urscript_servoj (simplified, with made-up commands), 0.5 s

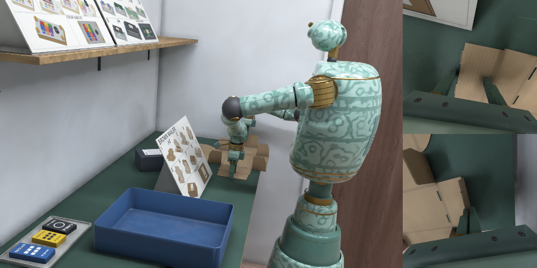R joints 30 34 -15 82 85 -123 40, 472 -373 883, 0 8 -100, 19 -98 -8, 2. L joints 78 16 -117 92 91 -71 115, 389 61 834, 0 -1 -100, 19 -98 1, 64. Torso joints 407. Base. Camera -123 1699 1499, 37 -89 -27, -91 -41 8
right: servoj([0.5181, 0.6015, -0.2703, 1.4270, 1.4861, -2.1432, 0.7057])
right: rq_move(249)
left: servoj([1.3684, 0.2848, -2.0375, 1.6077, 1.5854, -1.2370, 2.0053])
left: rq_move(106)
set_torso([0.407])
set_base([0.000, 0.000, 0.0000])

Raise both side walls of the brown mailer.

right: servoj([0.5125, 0.5983, -0.3027, 1.4647, 1.4233, -2.1434, 0.7435])
right: rq_move(255)
left: servoj([1.3584, 0.2693, -2.0424, 1.5854, 1.5891, -1.2402, 2.0026])
left: rq_move(103)
set_base([0.000, 0.000, -0.0002])
